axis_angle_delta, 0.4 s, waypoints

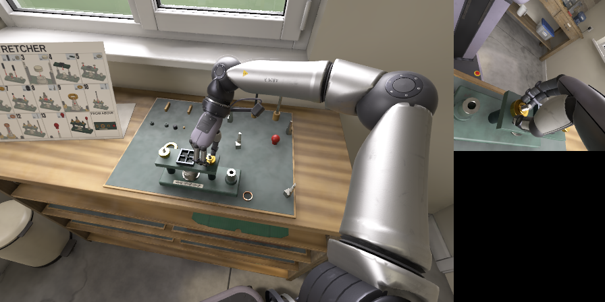R 438 -96 925, 0 0 -100, -56 83 0, 19, tips 13 24 104, 19 57 105, 5 55 105, -8 36 47. Base. Head -20 51. Camera 123 -27 1350, 59 -21 -78, -34 -94 0

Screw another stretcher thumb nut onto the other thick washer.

position: -0.1 -0.1 0.0; rotation: 0.00 0.01 -1.00 16.2; gripper: 0.4; thumb: 0.4 2.6 -1.0; index: -0.2 -1.4 -0.5; middle: 0.0 -1.1 -0.5; ring: 0.0 0.0 0.0
base: 0.0 0.0 0.0
